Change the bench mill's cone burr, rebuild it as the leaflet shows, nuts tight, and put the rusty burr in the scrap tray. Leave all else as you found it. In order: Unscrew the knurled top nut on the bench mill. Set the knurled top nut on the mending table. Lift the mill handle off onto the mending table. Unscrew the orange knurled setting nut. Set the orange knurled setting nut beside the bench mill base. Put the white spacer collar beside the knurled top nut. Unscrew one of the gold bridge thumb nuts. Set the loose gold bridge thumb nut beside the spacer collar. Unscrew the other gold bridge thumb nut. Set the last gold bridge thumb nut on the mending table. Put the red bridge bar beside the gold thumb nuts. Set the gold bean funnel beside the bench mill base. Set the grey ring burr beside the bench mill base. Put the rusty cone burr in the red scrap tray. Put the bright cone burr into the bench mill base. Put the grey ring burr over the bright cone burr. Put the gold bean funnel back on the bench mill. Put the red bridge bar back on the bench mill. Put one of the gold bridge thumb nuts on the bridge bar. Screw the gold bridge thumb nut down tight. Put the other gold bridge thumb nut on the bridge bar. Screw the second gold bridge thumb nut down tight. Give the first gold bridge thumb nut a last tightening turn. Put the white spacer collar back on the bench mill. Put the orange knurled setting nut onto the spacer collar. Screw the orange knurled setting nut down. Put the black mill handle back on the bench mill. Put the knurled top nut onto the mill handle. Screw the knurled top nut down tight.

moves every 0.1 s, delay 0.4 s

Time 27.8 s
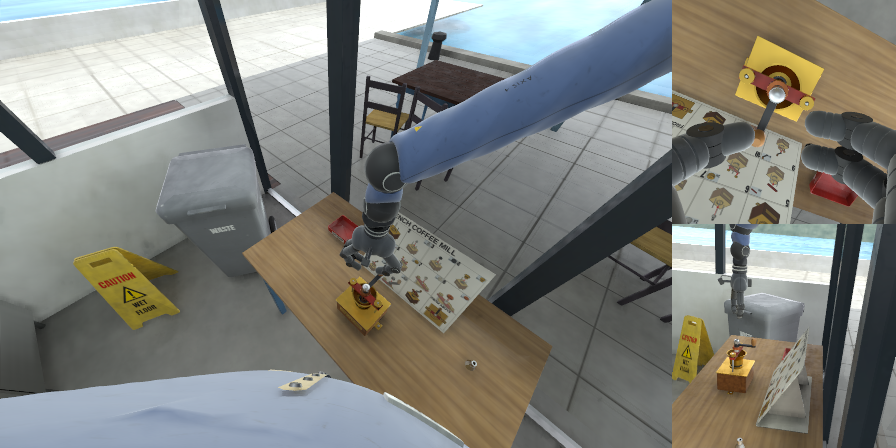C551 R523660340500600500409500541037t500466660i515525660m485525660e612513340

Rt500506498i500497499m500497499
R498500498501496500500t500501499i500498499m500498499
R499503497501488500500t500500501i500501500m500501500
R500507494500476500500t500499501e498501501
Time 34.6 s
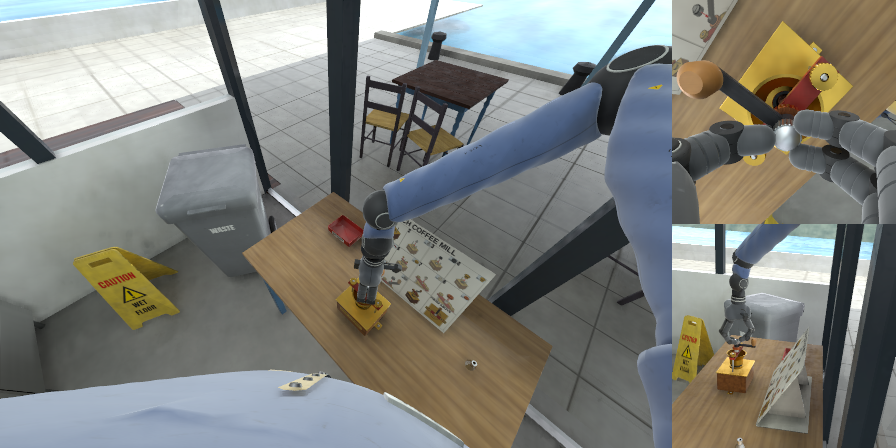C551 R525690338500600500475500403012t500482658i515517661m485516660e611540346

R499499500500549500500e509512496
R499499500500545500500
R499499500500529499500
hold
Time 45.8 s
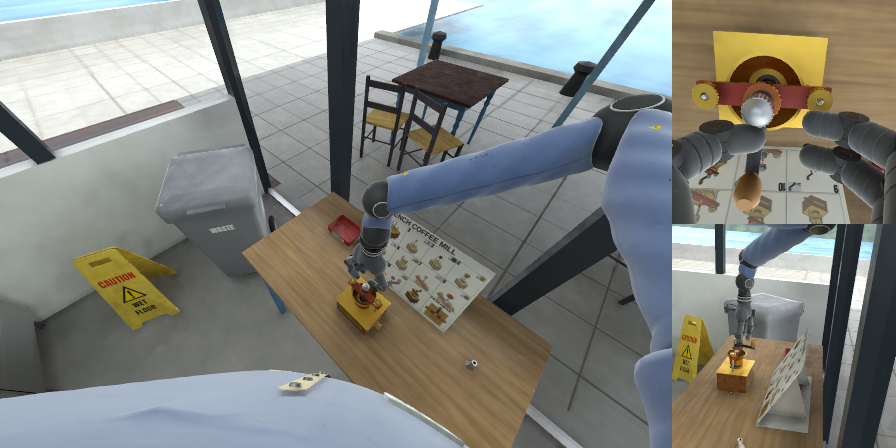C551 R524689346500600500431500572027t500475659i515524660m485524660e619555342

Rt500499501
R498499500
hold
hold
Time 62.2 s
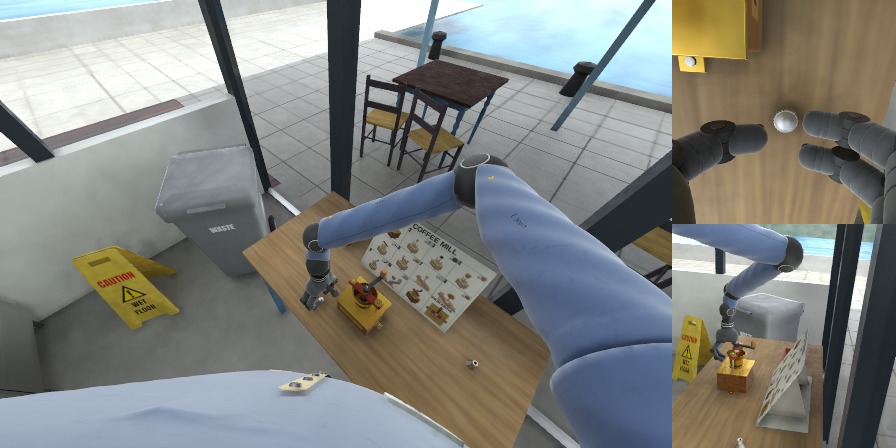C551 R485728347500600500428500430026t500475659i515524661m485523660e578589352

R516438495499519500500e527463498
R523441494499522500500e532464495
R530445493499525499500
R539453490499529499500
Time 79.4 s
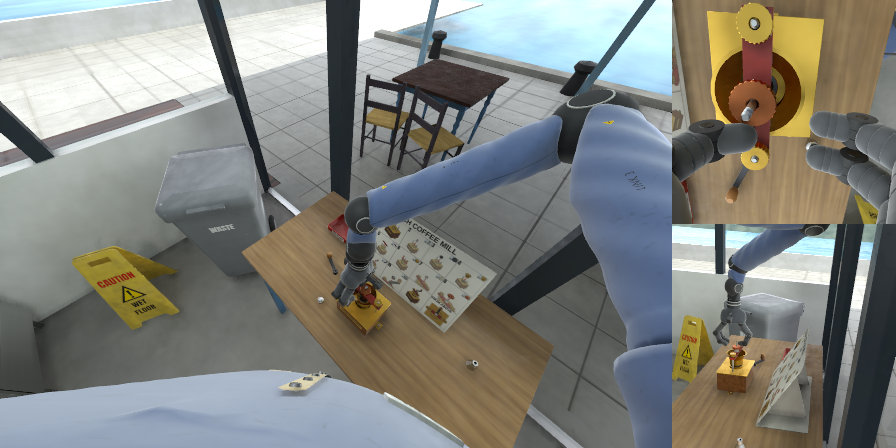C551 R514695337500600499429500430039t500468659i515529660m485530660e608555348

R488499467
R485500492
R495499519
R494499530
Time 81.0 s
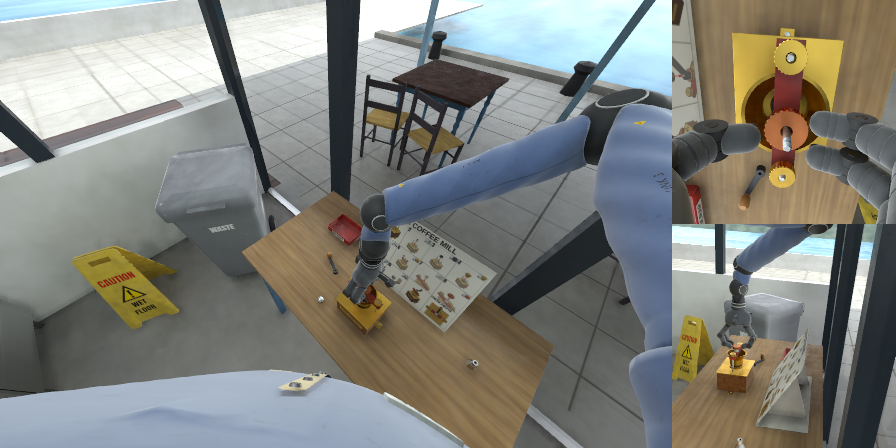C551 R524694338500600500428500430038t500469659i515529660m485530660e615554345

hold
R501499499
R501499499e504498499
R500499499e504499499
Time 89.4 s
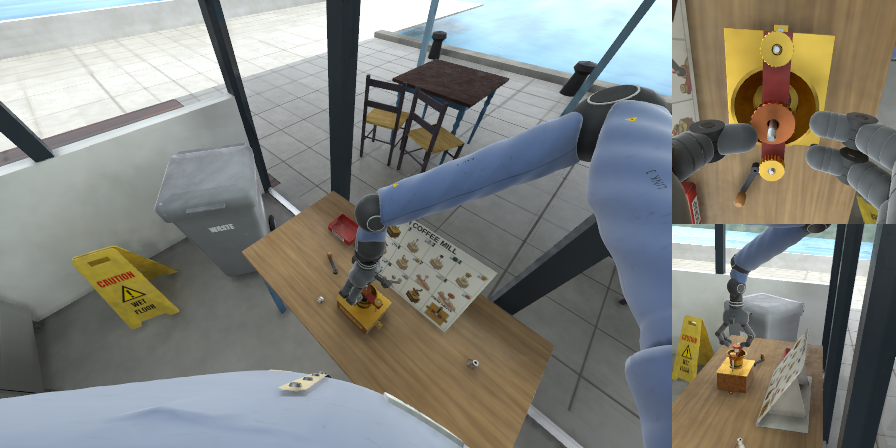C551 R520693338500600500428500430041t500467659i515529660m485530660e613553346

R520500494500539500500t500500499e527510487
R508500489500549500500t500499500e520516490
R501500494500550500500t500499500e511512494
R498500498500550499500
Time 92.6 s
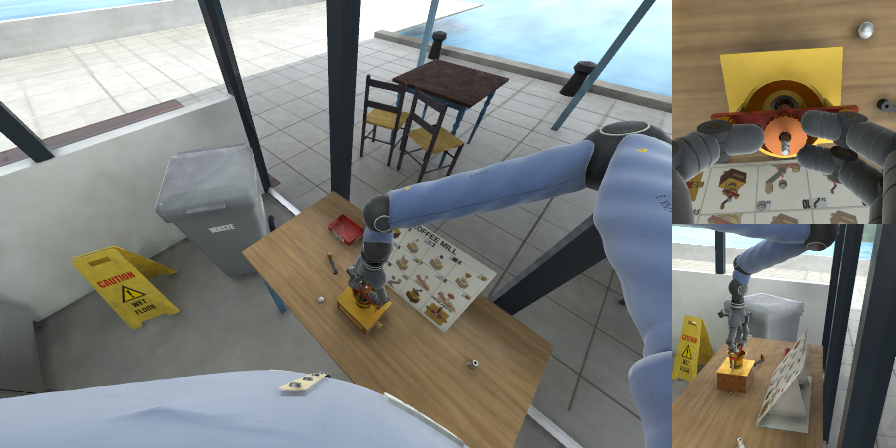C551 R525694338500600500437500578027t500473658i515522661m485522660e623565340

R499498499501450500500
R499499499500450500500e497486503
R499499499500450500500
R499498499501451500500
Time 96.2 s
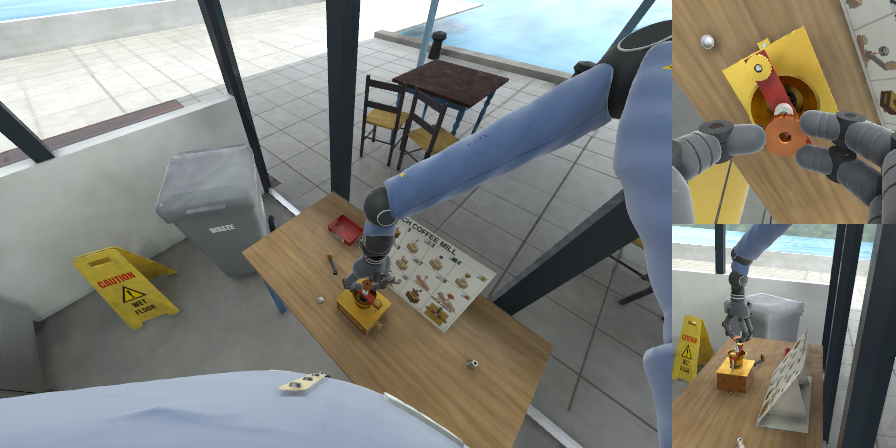C551 R525684337500600500597500523025t500474658i515521660m485521660e609533346

R508491483499546500500e516505492
R508495480499546500500
R508498478499547499500
R510503477499548499500
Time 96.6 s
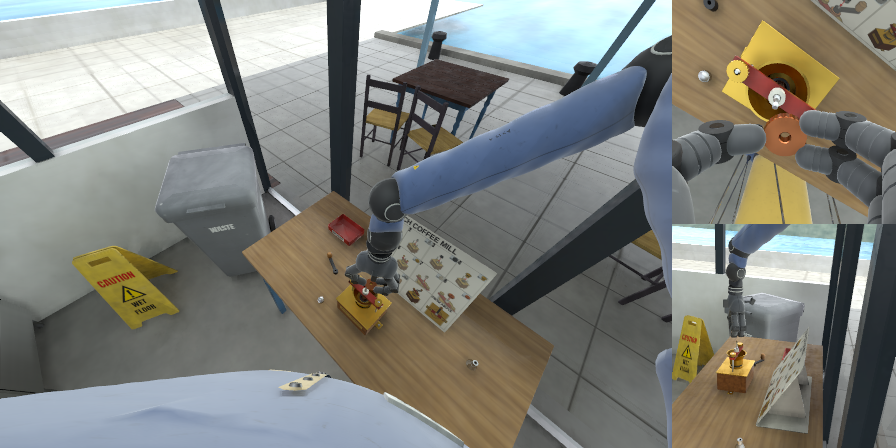C551 R527677334500600500594500467025t500474658i515521660m485521660e617535342

R511510477500548499500e516518493
R511516477500548499500e514522494
R511525477499549499500e512529494
R510533477499549500500e514537493
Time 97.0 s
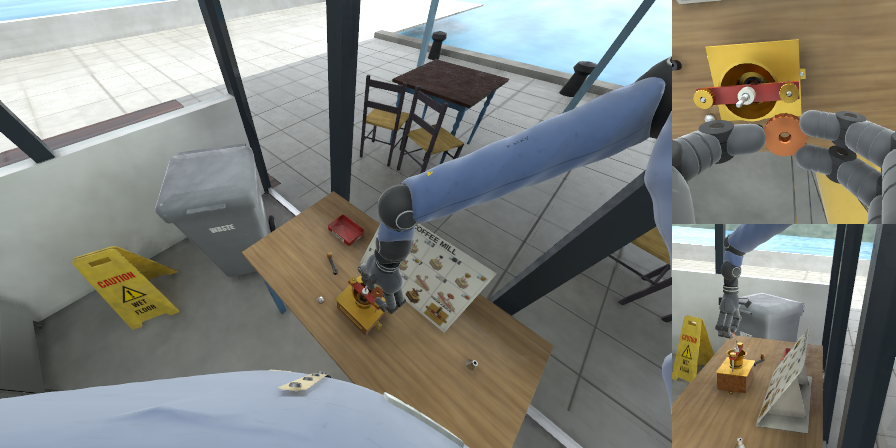C551 R531676325500600500552500415025t500474658i515521660m485521660e623538340

R508544479499549500500e514547492
R508549483500547499500e513552490
R506556485500535499500e511557488
R504559488500521500500e510555485
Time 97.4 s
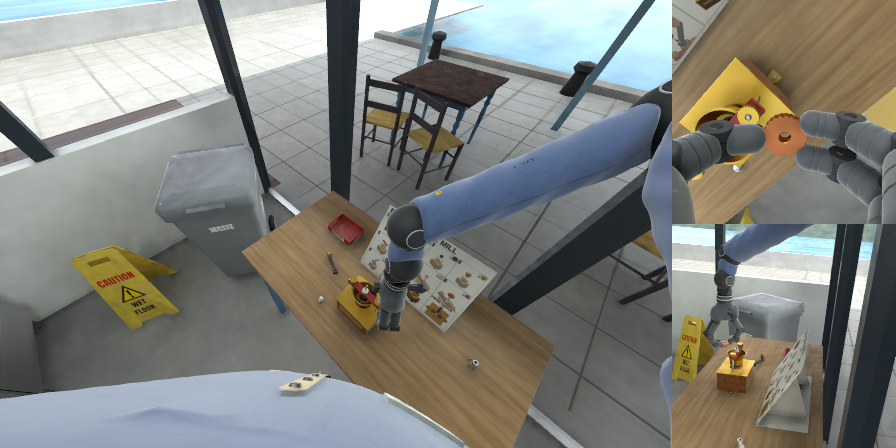C551 R536682316500600500484500401025t500474658i515521660m485521660e628545338

R502557492500510500500e508549486
R501552496
R501547497e513550476
R500540498e515548473
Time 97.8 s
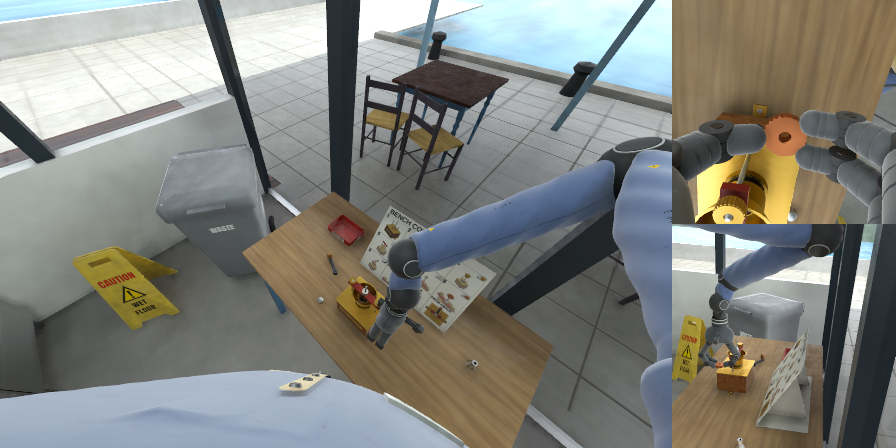C551 R539707309500600499433500426025t500474658i515521660m485521660e631568335

R500532498e510534480
R499524500
R499516501e506515489
R498511500501500500500e507515488
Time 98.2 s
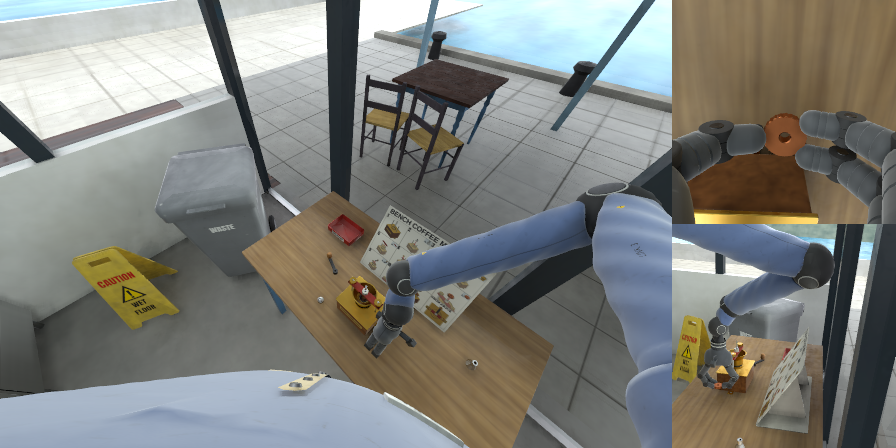C551 R540728307500600499428499430025t500474658i515521660m485521660e633589328

R499505499e507510490
Re506503494
hold
hold
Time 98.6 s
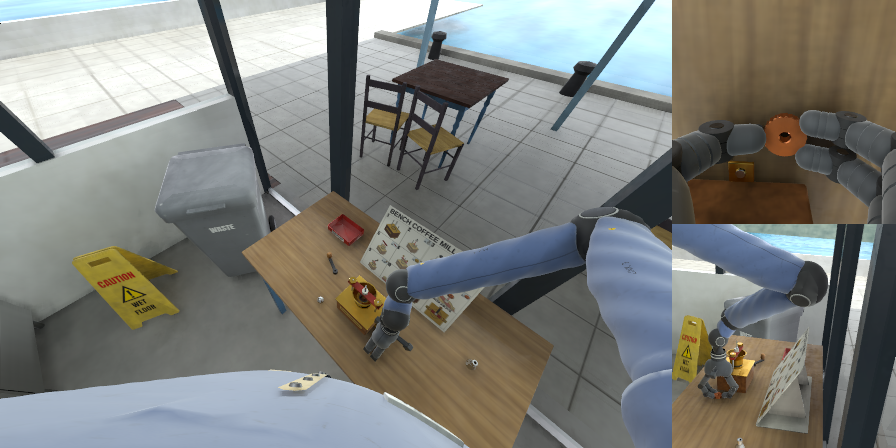C551 R540738308500600499429500430025t500474658i515521660m485521660e635600323

Rt500504499i500497499
R499499500t500501500i500499500m500499500
R499498500t500499500i500501500m500501500
Rt500498500i500502500m500502500
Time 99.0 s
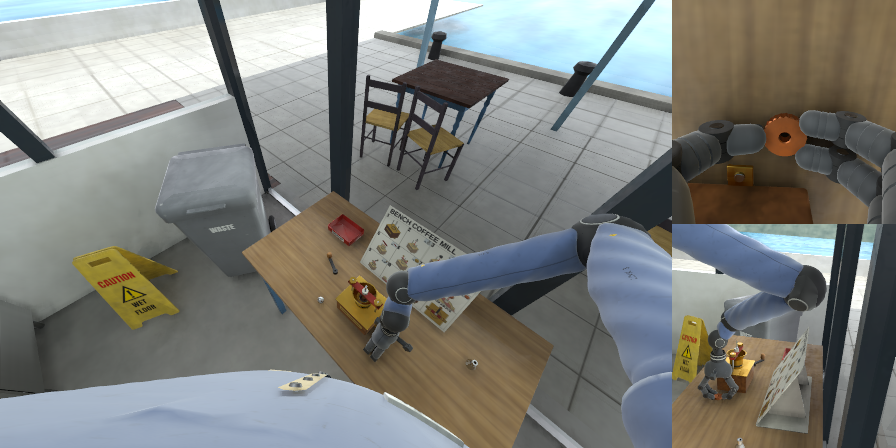C551 R540739308500600500429500430025t500474658i515521660m485521660e636603321

R498498499t500497500i500503500m500504500
R498496499t500496500i500504500m500505500
R499493499t500496500i500506500m500506500
R499488499t500498500
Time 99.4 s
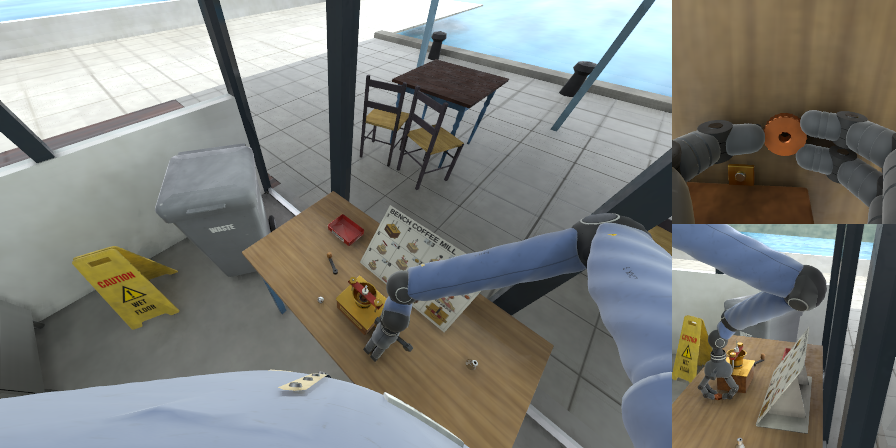C551 R540739308500600500429500430027t500473659i515523660m485522660e636603321

R499478499m500503500
R499468500t500501500e505479506
R498457502e504469510
R497449503e501463513
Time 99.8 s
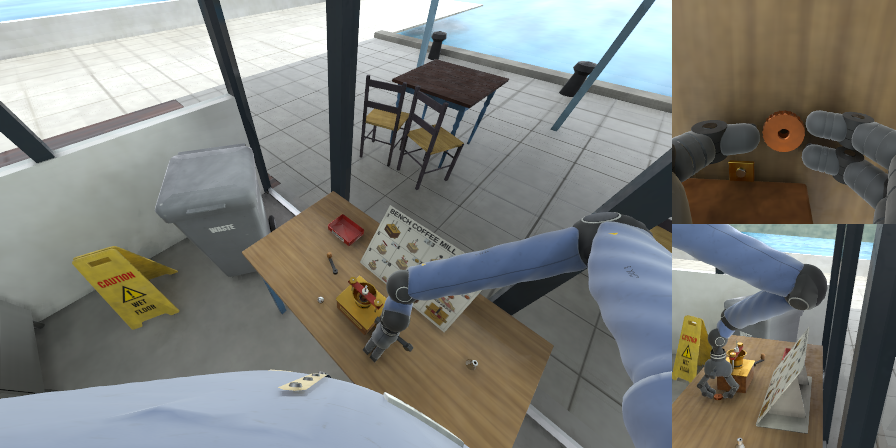C551 R540737308500600500429500430037t500468659i515528660m485527660e636602321

R495442506e501458514
R493439509e499454515
R491438515e495449516
R488441520e492448516
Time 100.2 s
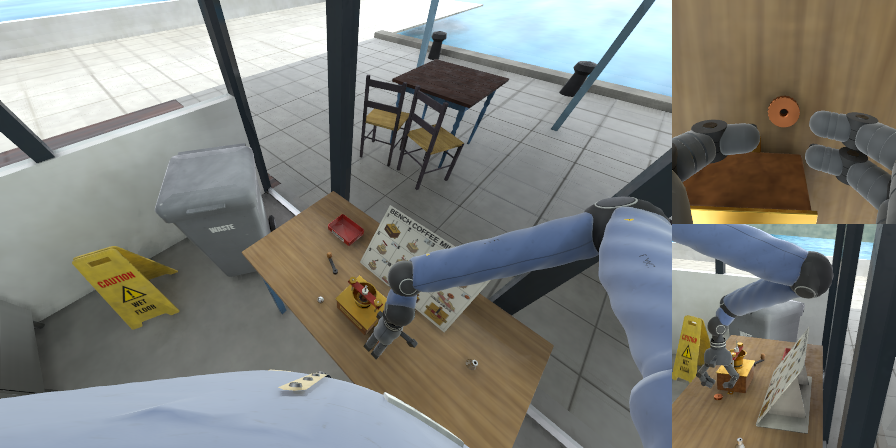C551 R540723308500600500429500430038t500469659i515529660m485529660e637594324

R484445528e491452514
R480451535e489457513
R476465544e485467513
R475482548e483480513
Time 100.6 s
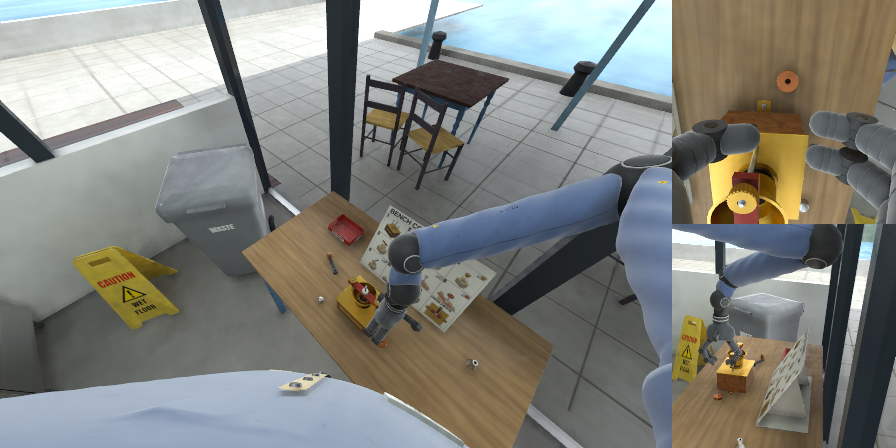C551 R538697313500600501429500430038t500469659i515529660m485529660e636575331

R479507539500500500500e486504509
R486530524e491523505
R493538511e496530501
R497534503e498526499
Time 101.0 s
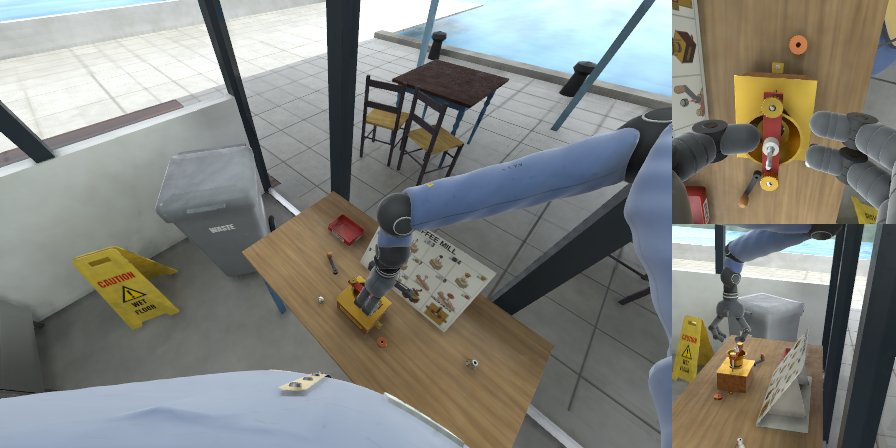C551 R530681329500600500429500430038t500469659i515529660m485529660e629558337

R499526498
R499517498
R499508499
hold
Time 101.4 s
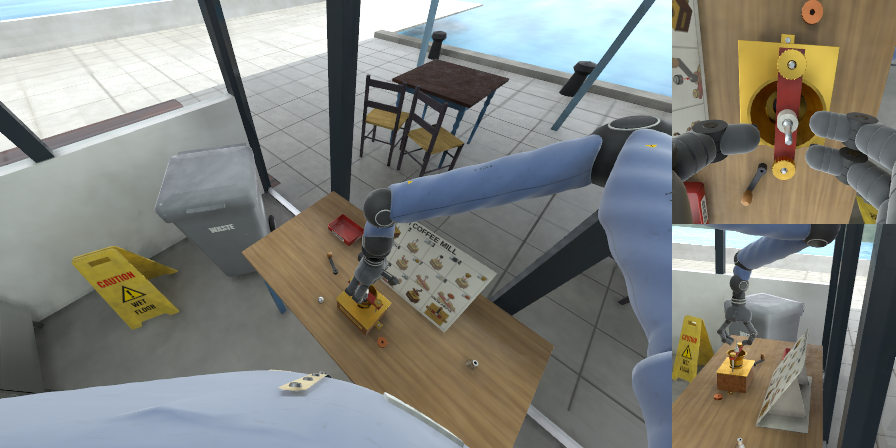C551 R525692338500600499429500430038t500469659i515529660m485529660e623563340

hold
hold
Rt500505500i500495500m500495500
hold
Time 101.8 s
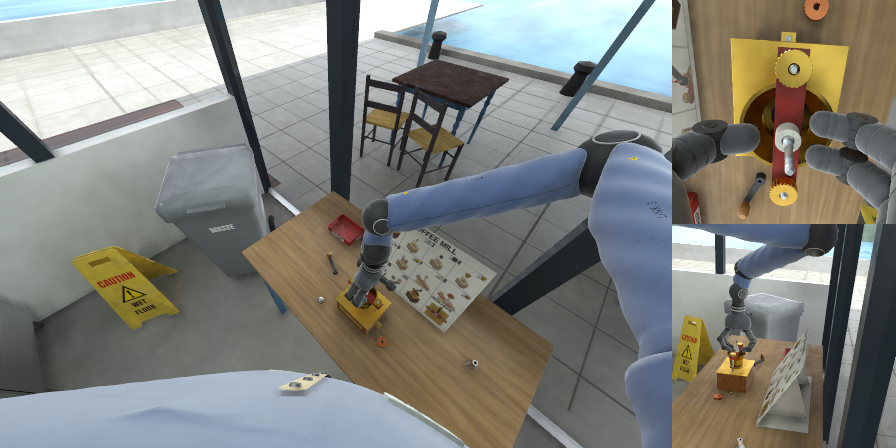C551 R525698338500600500429500430038t500469659i515529660m485529660e623569340

Rt500505500i500495500m500495500
Ri500495500m500495500
Rt500502500i500495500m500495500
Rt500502500i500495500m500495500
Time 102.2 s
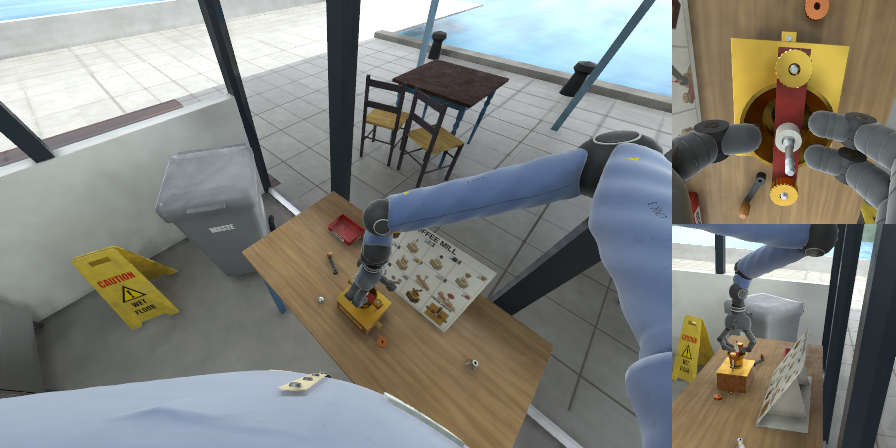C551 R525698338500600500429500430033t500472659i515527660m485527660e623569340

Rt500503500i500495500m500495500
Rt500504500i500495500m500495500
Rt500504500i500495500m500495500
Rt500504500i500495500m500495500
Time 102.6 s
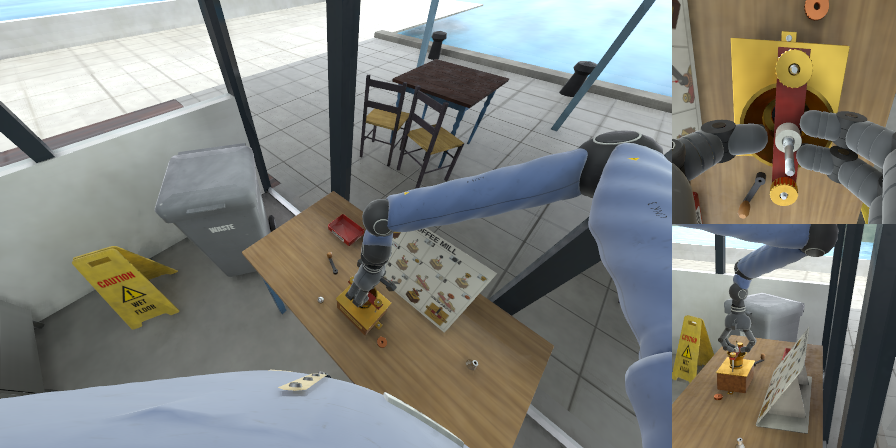C551 R525698338500600500429500430023t500475659i515521660m485521660e623569340

Rt500504500i500495500m500501500
Rt500504500i500500499
Rt500500499i500499499m500498499
Rt500501498i500497498m500495498
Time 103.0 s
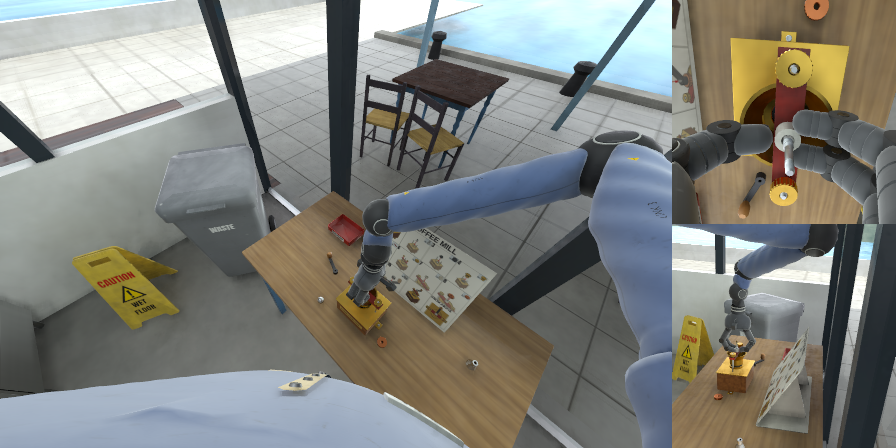C551 R525698338500600500429500430014t500480659i515515660m485516660e623569340

Rt500502498m500494498
Ri500496498
Rt500503498
Rt500504498i500496498
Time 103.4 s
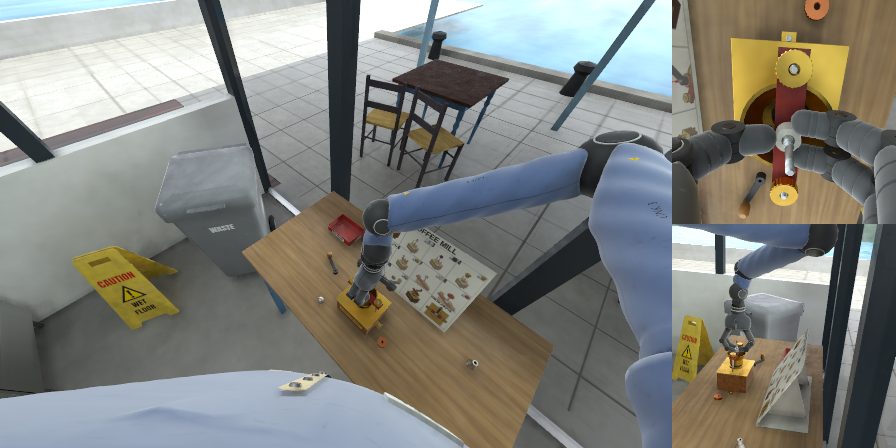C551 R525698338500600500429500430011t500482659i515515660m485516660e623569340

Rm500495498
Ri500495498
hold
R499495499
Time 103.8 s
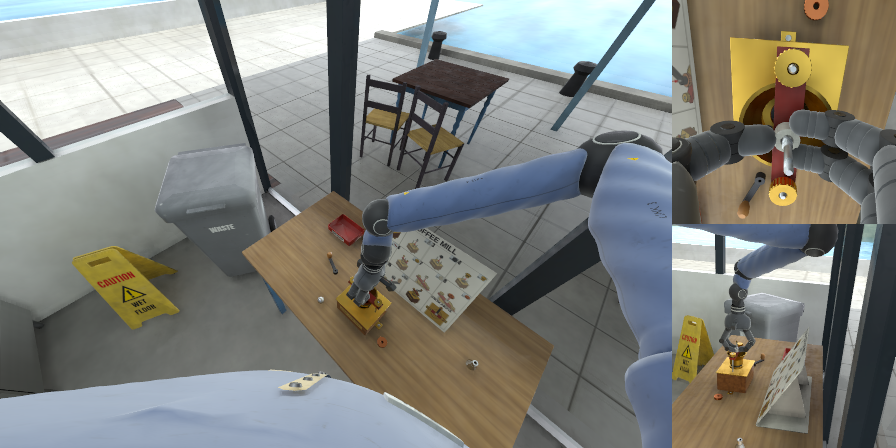C551 R525698338500600500429500430009t500482658i515513660m485514660e623569340

R499489500
R499480500
R500471499
R494465502
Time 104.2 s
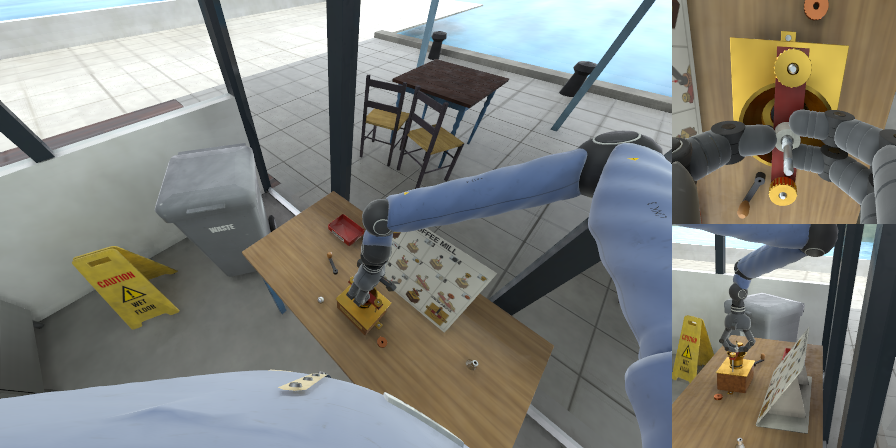C551 R525698338500600500429500430009t500483658i515513660m485514660e623569340

R484463505e491474507
R469477511e473482515
R453500517t500503499i500497498m500497498
R446521520
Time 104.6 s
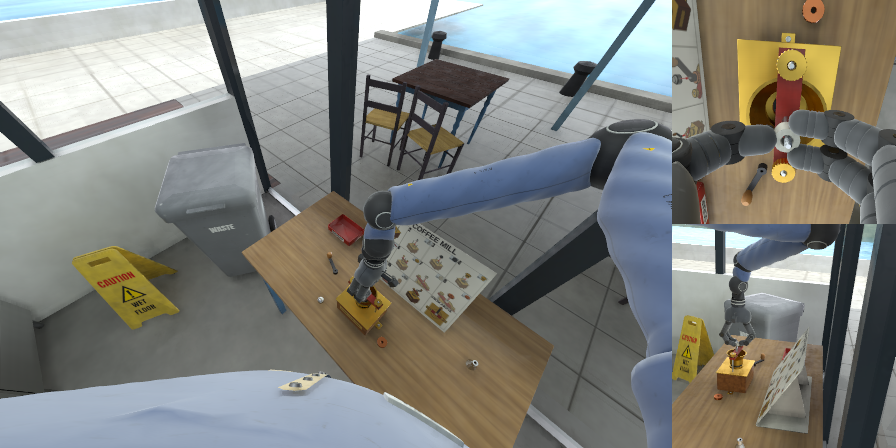C551 R525689338500600500429500430009t500483658i515513660m485514660e624564340

R446531520i500496497m500496498
R450536517t500504498e453530514
R453540516i500496498e456533510
R456543515e457534507
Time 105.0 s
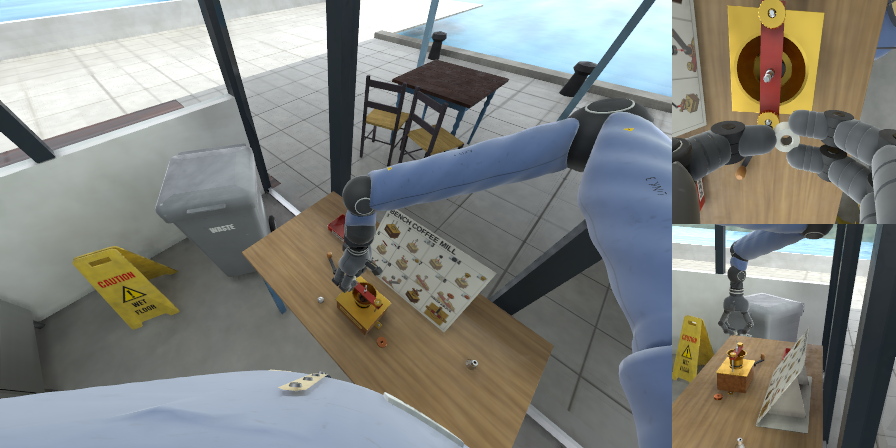C551 R511684344500600500429500430009t500482658i515513660m485514660e612558346

R459547514e458535504
R463549513
R469550511
R478548508
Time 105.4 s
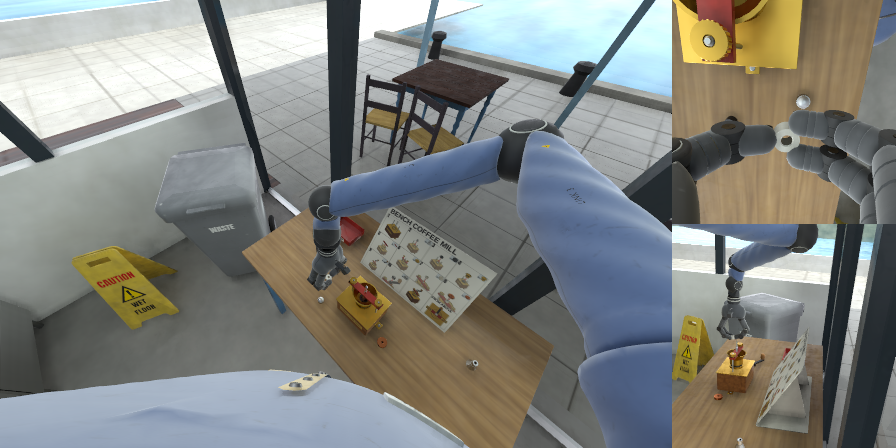C551 R491700351501600499429500430008t500483658i515513660m485514660e591570352

R487544504
R494538501
R498532499e495520494
R500524500e497514496
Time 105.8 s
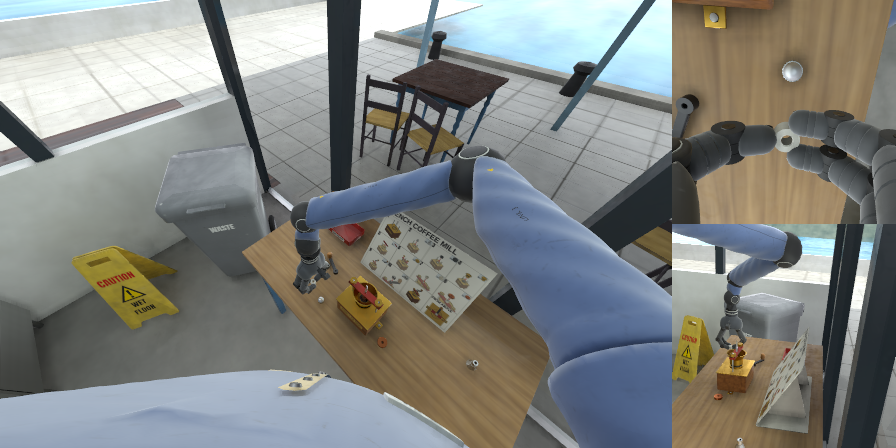C551 R477720357501600499429500430008t500483658i515513660m485514660e574585353

R500515500
R500508499
R500503499
hold
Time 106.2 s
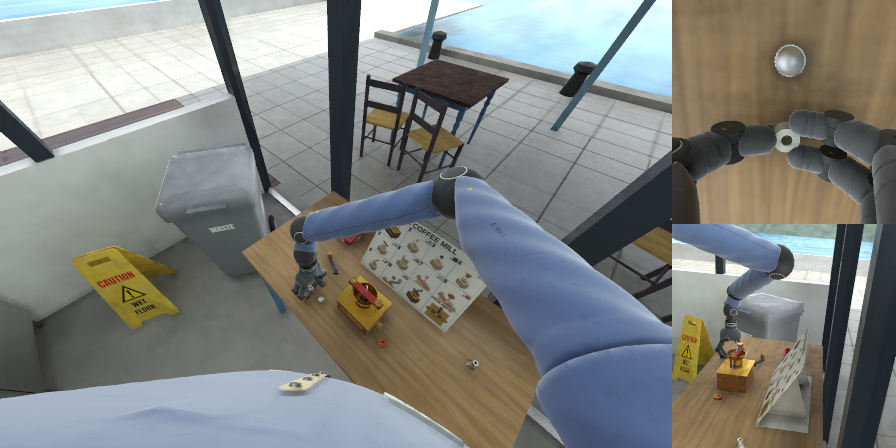C551 R474736358500600500429500430008t500483658i515513660m485514660e568596351

hold
R499499499t500502499i500498499m500498499
Rt500500501i500499500m500499500
R499498499t500498500i500502500m500502500
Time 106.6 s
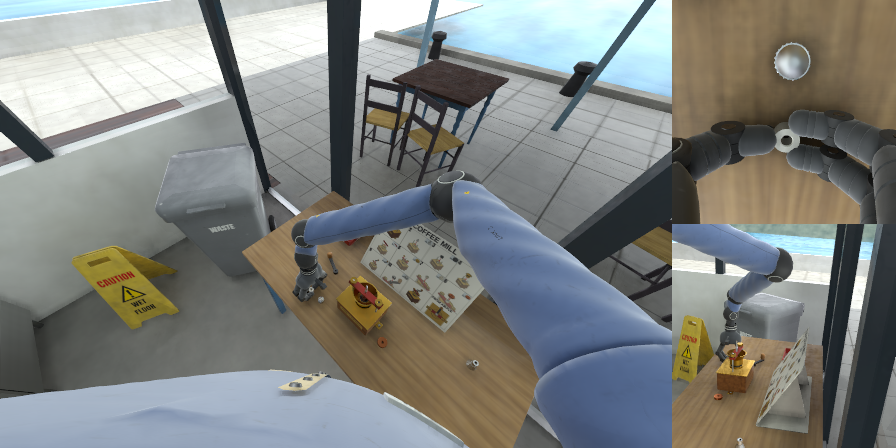C551 R475739358500600500429500430008t500483658i515513660m485513660e568599350

Rt500497500i500503500m500503500
Rt500496499i500504500m500504500
R500497499t500493500i500509500m500508500
R500493500t500496500
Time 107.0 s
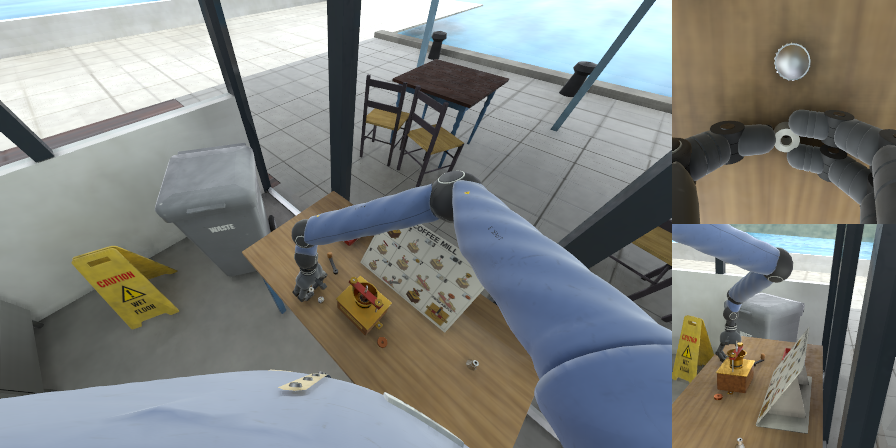C551 R475738358500600500429500430010t500481659i515513660m485514660e568599350

R499488500
R499478499
R500469499500501500500m500501500
R503458498499503500500e511474506
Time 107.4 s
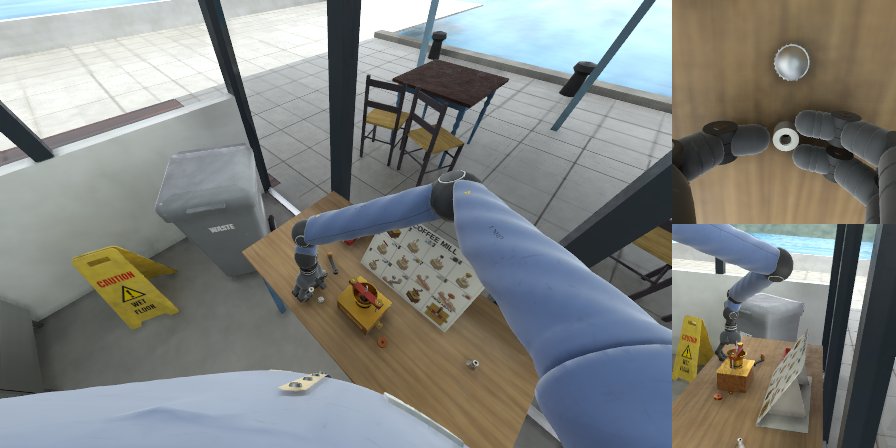C551 R475738358500600500429500430022t500476658i515520660m485520660e568598350

R506451496499506500500e515471506
R513445494500510499500e522469505
R519445490500514499500e527470503
R526446487499517500500
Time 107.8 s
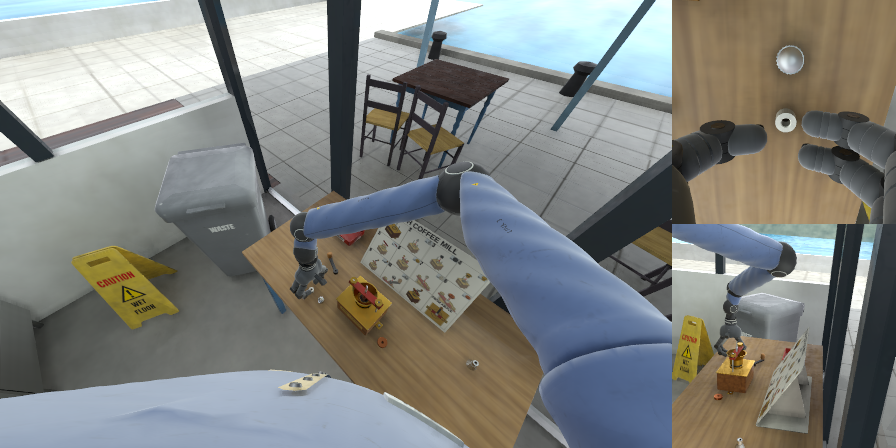C551 R475728358500600500428500431026t500475658i515523660m485523660e570594351

R532450483499518500500
R539456480499518499500
R543462478498518499500e546479490
R547468477498519499500e549479487
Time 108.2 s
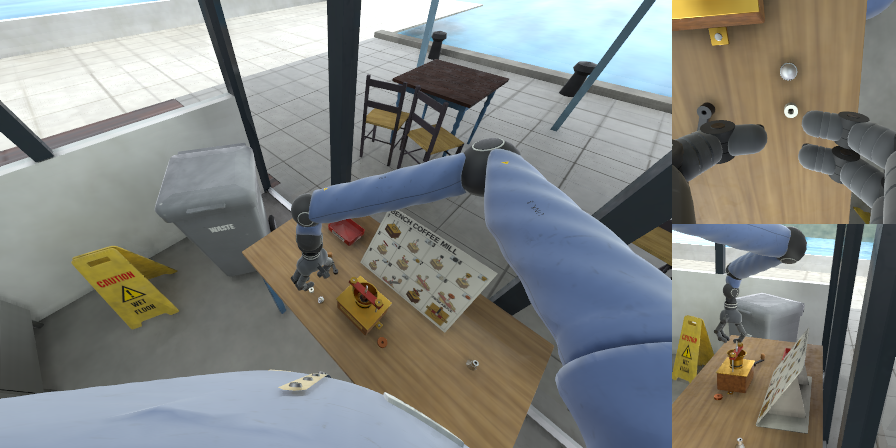C551 R481705355500600501418500443026t500475658i515523660m485523660e579581353

R549473475499519499500
R551479473499520499500
R553484473499521499500e555487476
R554492473499523499500e547465479
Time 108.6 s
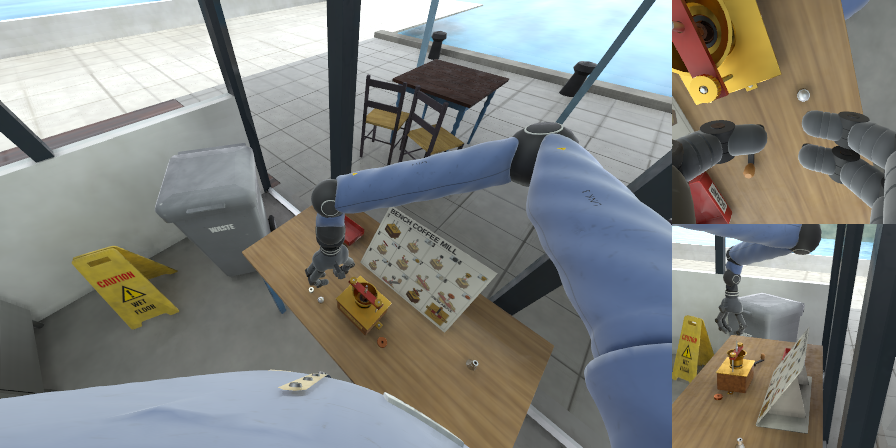C551 R497688346499600501406499466026t500475658i515523660m485523660e597571351

R552500473499524499500
R541515478498518499500e534485481
R527529485498509500500e524504485
R513535494
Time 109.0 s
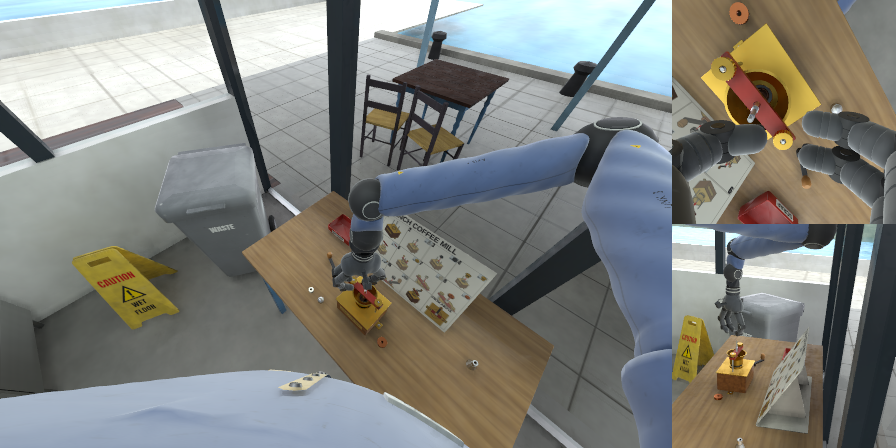C551 R519680336499600501400499495026t500475658i515523660m485523660e618565343

R503534497
R500524499e504527494
R499515499e505523493
R499507498
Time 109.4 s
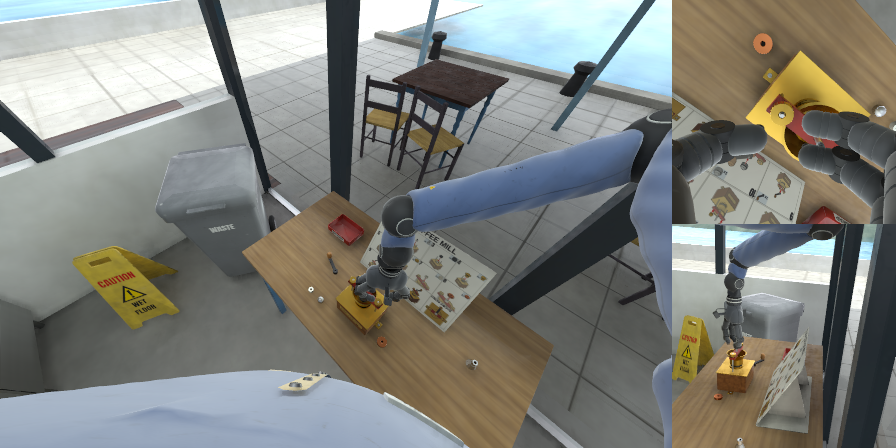C551 R534688328500600500401500517026t500475658i515523660m485523660e631557336

hold
hold
hold
hold
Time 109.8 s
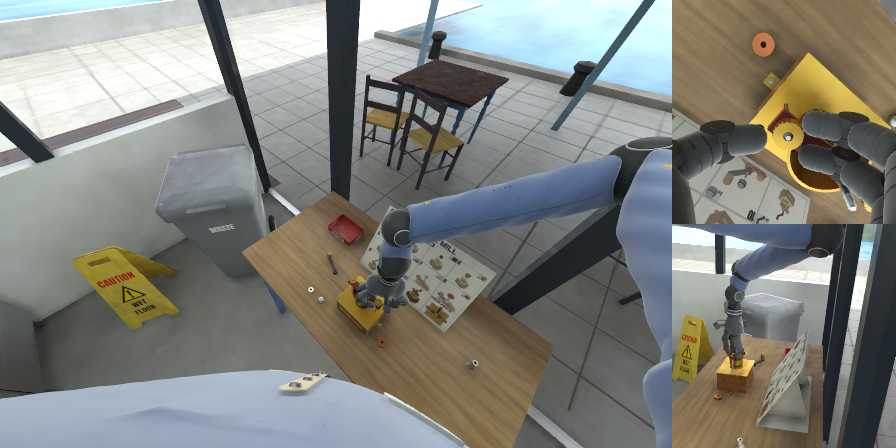C551 R535698328500600499401500516026t500475658i515523660m485523660e633568334

hold
hold
R498499500
hold
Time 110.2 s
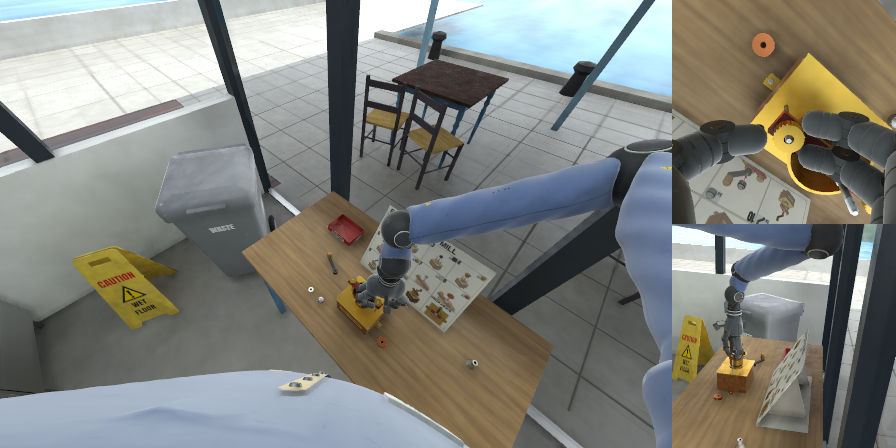C551 R535698328500600500401500516026t500475658i515523660m485523660e633569333

hold
hold
Rt500505500i500495500m500495500
hold
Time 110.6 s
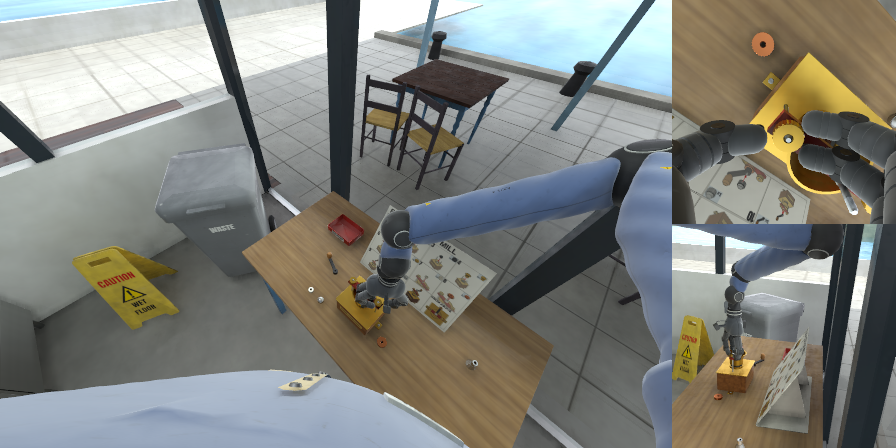C551 R535698328500600500401500516026t500475658i515523660m485523660e633569333

R499499499500499500500i500495500m500495500
R499499499500498500500t500503501i500495500m500495500
Rt500498501i500499500m500495500
R499499500501499499500t500497500m500495500
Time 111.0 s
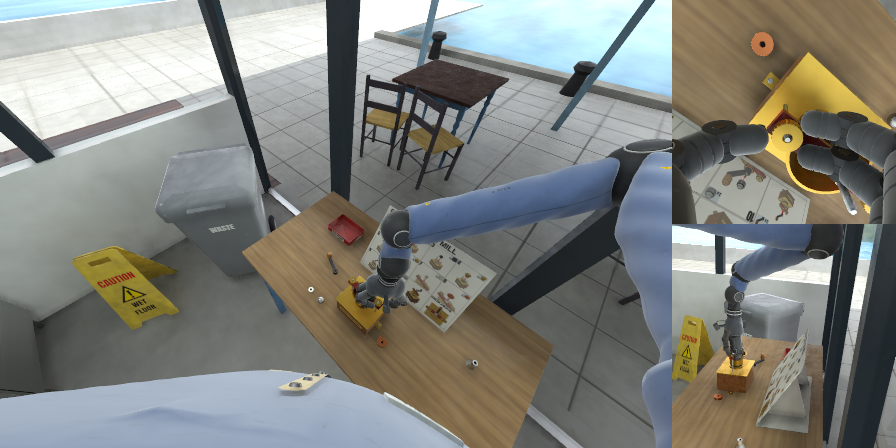C551 R535698328500600500401500516021t500477658i515521660m485521660e633569334

R499499500501498499500t500501498i500497498m500499499
R499499499500495500500t500506497i500494497m500497497
R499499499500479500500t500509496i500492496m500495496
R499499500500462500500t500509496i500491496m500494497
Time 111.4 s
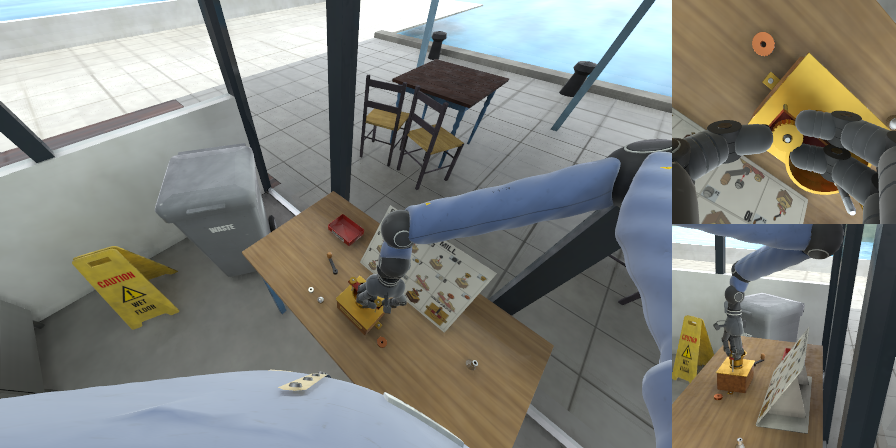C551 R535698328500600500401500515016t500479659i515519661m485516660e633569333

R499498500500453500500i500491496m500494497e499490502
R498498500501451500500
R498498500501449500500i500490496e498488503
R499498499500449500500
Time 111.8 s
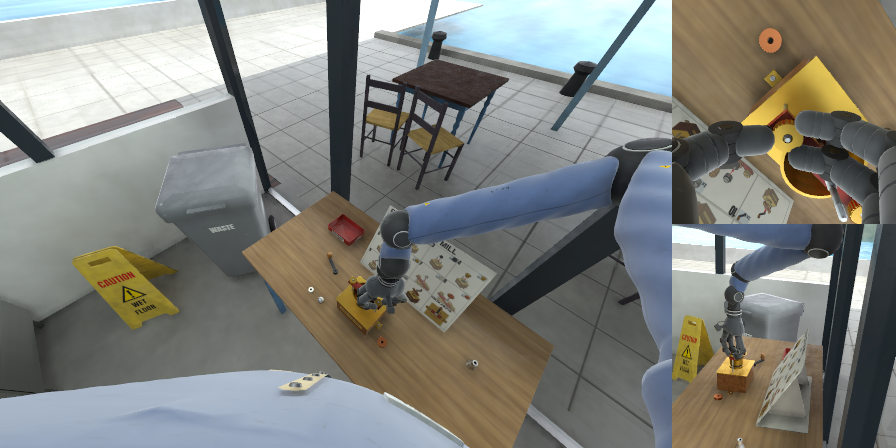C551 R535698328500600500400500494013t500481657i515518660m485515659e632569334

R499498499500449500500
R499498499501449500500e497490502
R499498499501449500500
R499498499500450500500e497487503
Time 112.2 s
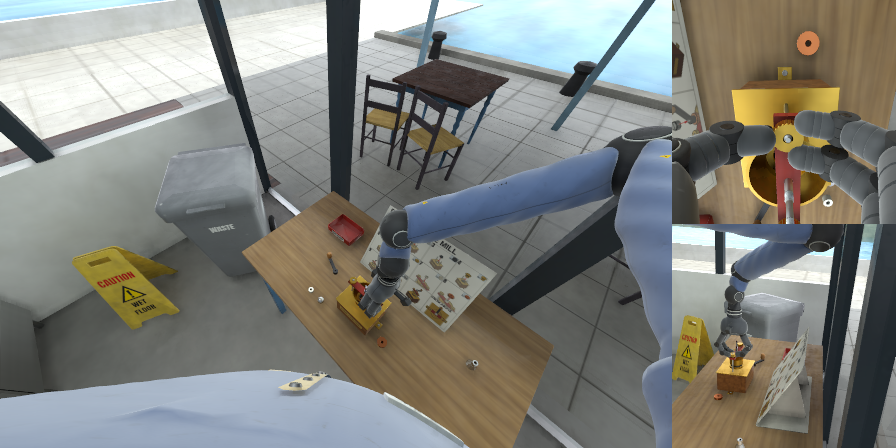C551 R535698328500600500429500429012t500482657i515517660m485514659e630565336

R499498499500450500500
R499498499501458500500
R500498500500477501500
hold
